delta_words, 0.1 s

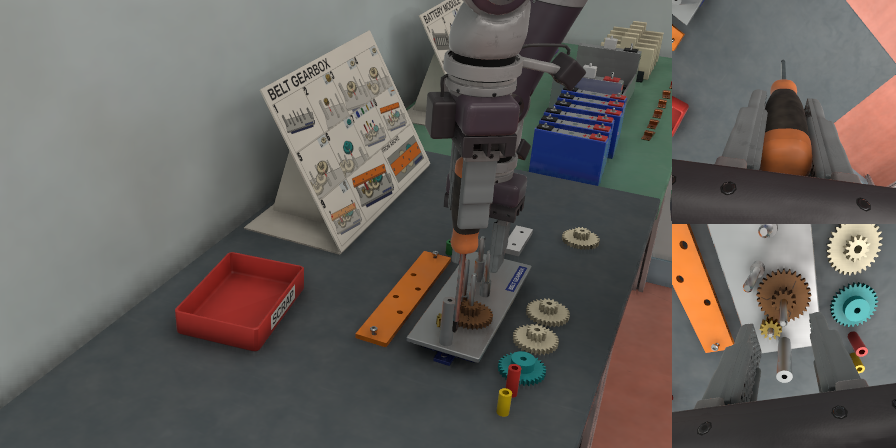R 203 557 955, -1 100 -1, 90 0 -44, 42. L 137 360 713, 1 100 0, 10 0 -100, 30. Base. Camera 1541, 1 47 88, 100 -2 0

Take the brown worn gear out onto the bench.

R down 7 cw 1 L right 0 close 9 B500500500
